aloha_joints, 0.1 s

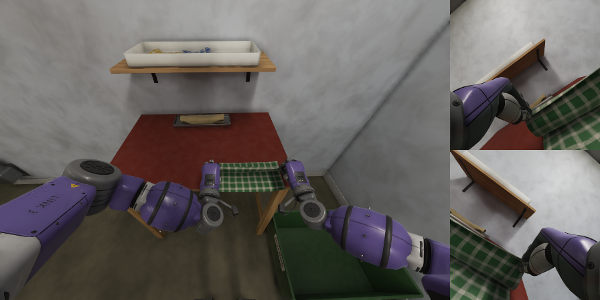R joints 32 57 -67 104 -61 -51 120, 488 -238 86, 75 2 -66, 66 2 75, 0, tips 14 39 125, 18 50 125, 4 49 126, -12 47 122. L joints 72 22 -120 101 -32 -96 121, 479 40 87, 75 2 -66, -66 -2 -75, 0, tips 15 -44 124, 22 -51 125, 4 -51 126, -13 -47 122. Torso joints 523. Base. Head 0 46. Camera 104 0 581, 70 0 -72, 0 -100 0
[1.260, 0.390, -2.101, 1.761, -0.550, -1.673, 2.116, 0.00, 0.015, -0.044, 0.124, 0.022, -0.051, 0.125, 0.004, -0.051, 0.126, -0.013, -0.047, 0.122, 0.560, 0.990, -1.164, 1.820, -1.066, -0.898, 2.086, 0.00, 0.014, 0.039, 0.125, 0.018, 0.050, 0.125, 0.004, 0.049, 0.126, -0.012, 0.047, 0.122, 0.523, 0.000, 0.000, 0.000, -0.001, 0.798]

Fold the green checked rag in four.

[1.156, 0.367, -2.100, 1.672, -0.697, -1.719, 2.135, 0.00, 0.017, -0.066, 0.115, 0.020, -0.039, 0.121, 0.005, -0.043, 0.122, -0.013, -0.048, 0.122, 0.497, 0.946, -1.182, 1.736, -1.274, -0.977, 2.231, 0.00, 0.018, 0.065, 0.114, 0.019, 0.036, 0.120, 0.005, 0.041, 0.122, -0.012, 0.047, 0.122, 0.523, 0.000, 0.000, 0.000, -0.001, 0.798]
